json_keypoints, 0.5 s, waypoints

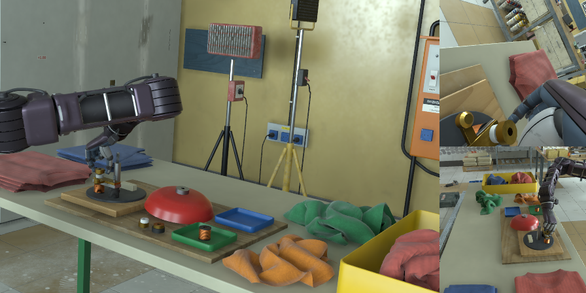R 502 1 103, 26 5 -96, -22 98 -1, 18, tips 13 19 104, 12 61 106, 5 38 52, -8 35 47, -18 35 43. Base. Camera -644 -1061 505, 84 51 -20, 53 -84 7
{"arm": {"points": [470.8, -4.2, 218.8, 506.1, -17.0, 103.2, 497.7, 19.8, 102.8], "thumb": [13.0, 18.9, 104.1], "index": [12.3, 60.6, 105.8], "middle": [5.1, 38.1, 52.3], "ring": [-8.3, 34.7, 47.0], "little": [-18.3, 35.1, 42.6]}, "base": [0.0, 0.0, 0.000]}

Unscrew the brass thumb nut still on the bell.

{"arm": {"points": [470.2, 12.2, 218.8, 496.0, -14.9, 103.2, 505.8, 22.4, 103.1], "thumb": [13.2, 18.1, 104.1], "index": [12.3, 60.6, 105.7], "middle": [5.1, 37.1, 58.5], "ring": [-8.3, 33.7, 51.7], "little": [-17.4, 33.0, 47.6]}, "base": [0.1, 0.0, 0.000]}
